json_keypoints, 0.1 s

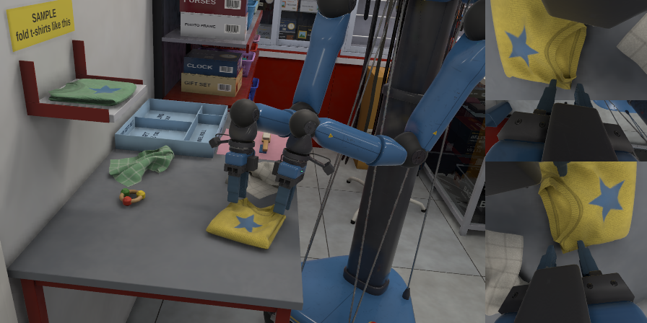R 537 -157 858, 17 13 -98, 93 31 21, 44. L 489 -39 859, 23 0 -97, -93 -31 -22, 38. Base. Camera 1290 507 1443, -68 -59 -43, -68 73 7
{"right": {"points": [516.0, -172.5, 975.3, 507.3, -166.7, 851.6, 566.3, -147.1, 864.7]}, "left": {"points": [461.2, -39.5, 975.4, 462.4, -47.9, 852.3, 515.7, -30.3, 865.0]}, "base": [0.0, 0.0, 0.000]}

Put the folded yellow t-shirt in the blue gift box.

{"right": {"points": [515.8, -172.5, 967.8, 508.2, -166.5, 844.3, 565.8, -147.3, 857.2]}, "left": {"points": [460.7, -39.4, 967.9, 462.0, -47.8, 844.8, 515.3, -30.2, 857.6]}}
